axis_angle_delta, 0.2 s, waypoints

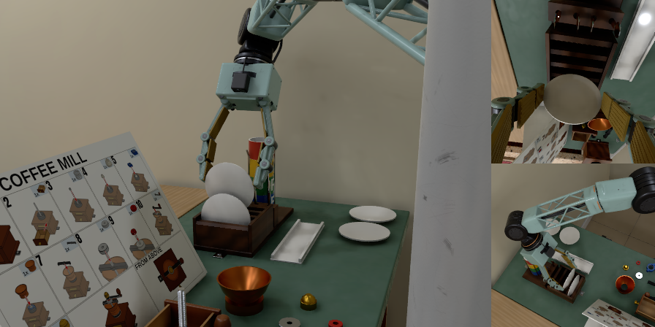R 876 409 151, -50 14 -86, -28 -96 0, 106. Base. Camera -204 278 454, 96 9 -25, 9 -100 -1

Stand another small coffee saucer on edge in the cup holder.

position: 0.0 0.0 -0.8; rotation: 0.00 0.00 1.00 0.5; gripper: 9.9
base: 0.0 0.0 0.0
